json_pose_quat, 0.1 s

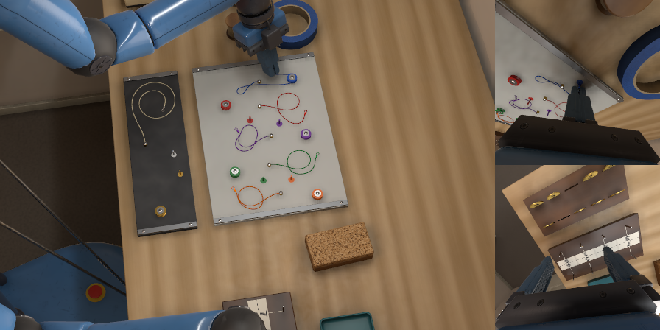R 481 -187 93, 0 0 -100, 0 100 0, 94. L 487 447 23, 21 -23 -95, 74 67 0, 2. Base. Camera 538 -501 1372, -5 47 -88, 100 7 -2
{"right": {"position": [0.481, -0.187, 0.093], "rotation": [0.000, 0.001, 1.000, 0.000], "gripper": 0.094}, "left": {"position": [0.487, 0.447, 0.023], "rotation": [0.142, 0.400, 0.903, -0.062], "gripper": 0.002}, "base": [0.000, 0.000, 0.000]}

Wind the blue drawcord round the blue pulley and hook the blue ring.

{"right": {"position": [0.481, -0.188, 0.093]}, "left": {"position": [0.487, 0.448, 0.023], "rotation": [0.144, 0.399, 0.903, -0.062], "gripper": 0.000}}
